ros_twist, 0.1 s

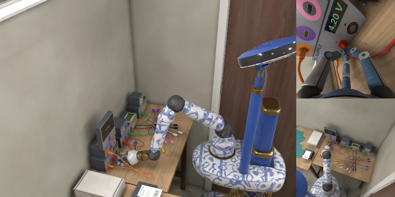R 667 153 872, 91 -10 -40, -40 4 -92, 0, tips 0 -3 147, 3 6 146, -8 7 148. Base. Camera 141 1453 2189, 20 -82 -54, -98 -21 -4

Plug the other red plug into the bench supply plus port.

twist: {linear: {x: -0.029, y: 0.004, z: 0.002}, angular: {x: 0.00, y: 0.00, z: 0.00}}
gripper: {position: 0.024}
thumb: {thumb_x: 0.000, thumb_y: -0.089, thumb_z: 0.059}
index: {index_x: 0.070, index_y: 0.050, index_z: 0.079}
middle: {middle_x: -0.080, middle_y: 0.040, middle_z: 0.079}
cmd_vel: {linear: {x: 0.000, y: 0.000}, angular: {z: 0.00}}
